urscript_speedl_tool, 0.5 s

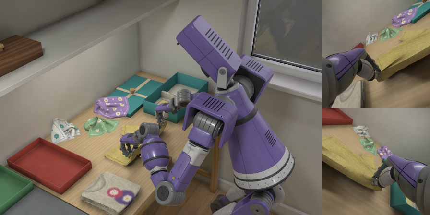R -4 1192 1648, -8 100 5, -84 -9 53, 0, tips 15 38 125, 21 52 126, 3 52 126, -12 47 122. L -149 1192 1414, -8 100 5, 84 9 -53, 0, tips 16 -39 125, 21 -52 126, 4 -51 125, -12 -47 122. Base. Camera 1281, 0 55 83, 100 0 0

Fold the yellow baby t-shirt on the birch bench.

speedl(in_tool([0.001, -0.064, 0.051, 0.10, 0.00, 0.00]), a=5) # right
rq_move(255) # right
set_thumb([0.000, 0.000, 0.000]) # right
set_index([0.000, 0.000, 0.000]) # right
set_middle([0.000, 0.000, 0.000]) # right
set_ring([0.000, 0.000, 0.000]) # right
speedl(in_tool([0.000, 0.064, 0.051, -0.10, -0.01, 0.00]), a=5) # left
rq_move(255) # left
set_thumb([0.000, 0.000, 0.000]) # left
set_index([0.000, 0.000, 0.000]) # left
set_middle([0.000, 0.000, 0.000]) # left
set_ring([0.000, 0.000, 0.000]) # left
set_base([0.000, 0.000, 0.000])
